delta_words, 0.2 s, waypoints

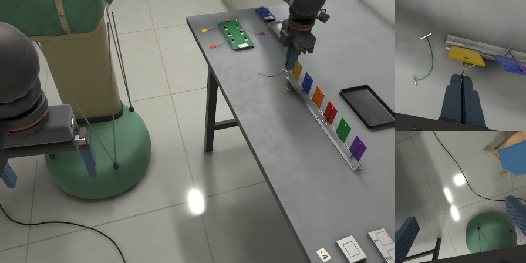R -216 437 303, 0 100 0, -99 0 -17, 110. L 286 616 828, 0 100 0, 28 0 -96, 2. Camera 695, 1 74 67, 100 -2 0

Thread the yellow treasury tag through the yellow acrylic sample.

R tipaway 0 L right 5 up 2 away 2 open 3
